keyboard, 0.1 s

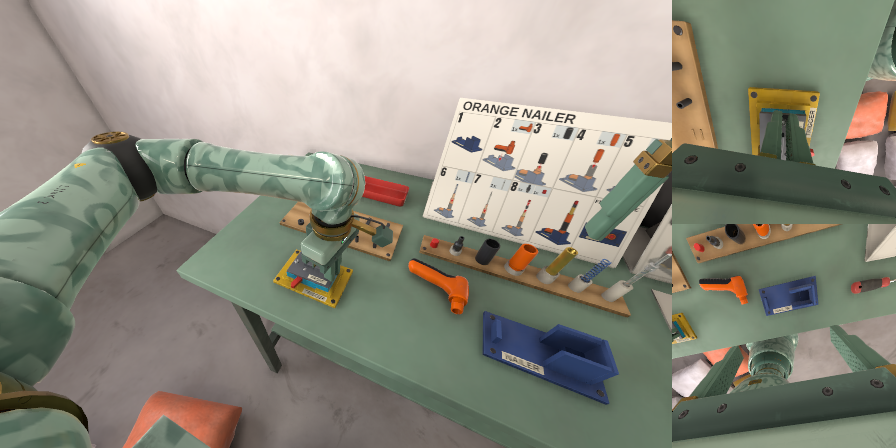R 321 170 154, 0 100 -1, 92 -1 -40, 110. L -8 401 288, -1 100 0, -55 -1 -83, 7. Base. Head 24 43. Camera 449, 0 69 73, 100 0 0

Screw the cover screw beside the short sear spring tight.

L> e3 x7
